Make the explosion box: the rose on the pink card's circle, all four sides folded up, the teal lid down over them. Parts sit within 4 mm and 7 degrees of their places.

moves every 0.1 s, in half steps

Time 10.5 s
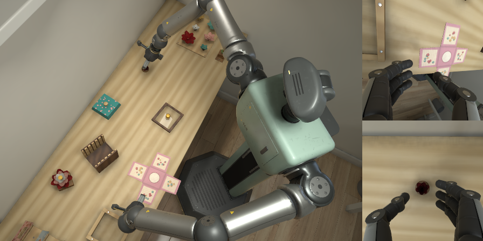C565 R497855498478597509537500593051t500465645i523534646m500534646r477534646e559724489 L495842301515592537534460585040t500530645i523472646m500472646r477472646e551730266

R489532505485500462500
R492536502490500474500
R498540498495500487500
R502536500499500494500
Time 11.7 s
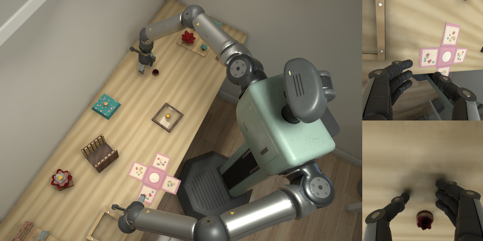C565 R495868498499600501537500593050t500465645i523534646m500533646r477533646e546741481 L495842301515592537534460585040t500530645i523472646m500472646r477472646e551730266

R502488498r500502502
R502468498m500502501
R506450499501500504500m500501500
R511444495501500506500m500500499r500499500
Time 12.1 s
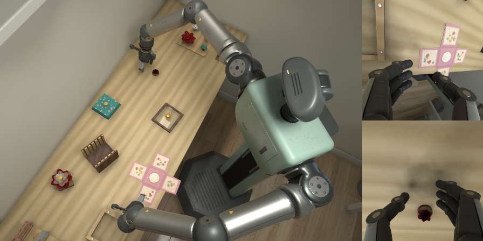C565 R495862498498600501537500593053t500464645i523534646m500535647r477535648e549736484 L495842301515592537534460585040t500530645i523472646m500472646r477472646e551730266

R527454492506500515500r500499499
R542466484510500524500m500499500
R551474480511500530500
R550480478511500530500e551452517
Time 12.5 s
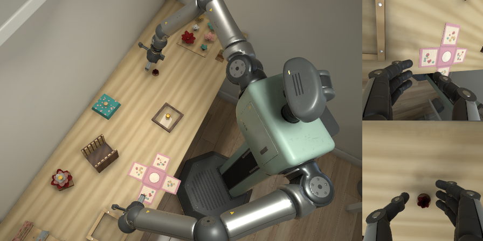C565 R503855495480598508537500593052t500464645i523534646m500534647r477534647e560723489 L495842301515592537534460585040t500530645i523472646m500472646r477472646e551730266

R553482480511500530500e546460512
R552482478511500532500e539464508
R555482479511500532500e528474504
R549484481511500530500
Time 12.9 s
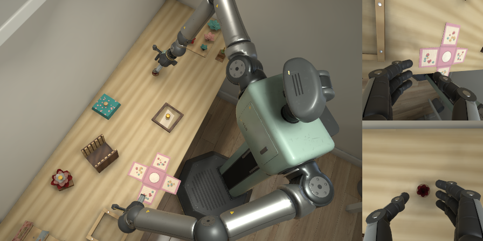C565 R513851491459590516537500593052t500464645i523534646m500534647r477534647e569715491 L495842301515592537534460585040t500530645i523472646m500472646r477472646e551731266

R530488489506500519500
hold
R500498498500500502500
hold
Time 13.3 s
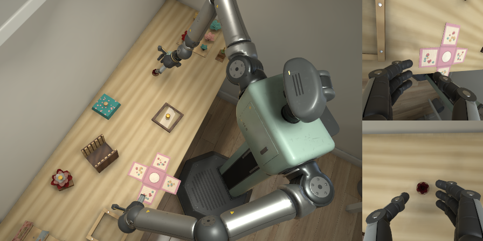C565 R516850490454587519537500593052t500464645i523534646m500534647r477534647e569714491 L495842301515592537534460585040t500530645i523472646m500472646r477472646e551730266

hold
hold
hold
R504496499
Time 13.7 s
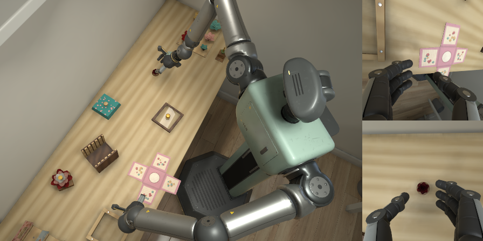C565 R516850490454587518537500593052t500464645i523534646m500534647r477534647e569714491 L495842301515592537534460585040t500530645i523472646m500472646r477472646e551730266

hold
hold
hold
R494508501494500483500
R487518505487500468500
